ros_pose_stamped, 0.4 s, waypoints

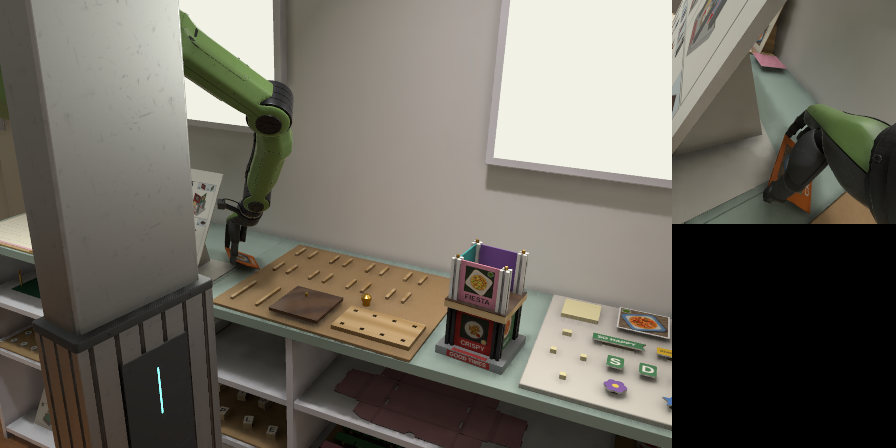R 191 -533 42, 13 18 -97, 79 -61 0, 57, tips 15 -3 124, 15 95 125, 7 44 68, -10 41 61. Base. Camera -885 533 685, 53 -77 -35, -82 -57 1
pose: {position: {x: 0.1913, y: -0.5331, z: 0.0421}, orientation: {x: -0.891, y: -0.440, z: -0.100, w: 0.050}}
gripper: {position: 0.0574}
thumb: {thumb_x: 0.0148, thumb_y: -0.0031, thumb_z: 0.1242}
index: {index_x: 0.0149, index_y: 0.0948, index_z: 0.1254}
middle: {middle_x: 0.0068, middle_y: 0.0439, middle_z: 0.0685}
ring: {ring_x: -0.0102, ring_y: 0.0415, ring_z: 0.0611}
base: {forward: 0.0000, left: 0.0000, turn_left: 0.000}

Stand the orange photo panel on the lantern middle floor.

pose: {position: {x: 0.1912, y: -0.5340, z: 0.0461}, orientation: {x: -0.887, y: -0.448, z: -0.099, w: 0.051}}
gripper: {position: 0.0437}
thumb: {thumb_x: 0.0148, thumb_y: 0.0019, thumb_z: 0.1248}
index: {index_x: 0.0150, index_y: 0.0896, index_z: 0.1259}
middle: {middle_x: 0.0068, middle_y: 0.0439, middle_z: 0.0679}
ring: {ring_x: -0.0102, ring_y: 0.0415, ring_z: 0.0610}
base: {forward: -0.0001, left: 0.0000, turn_left: 0.000}
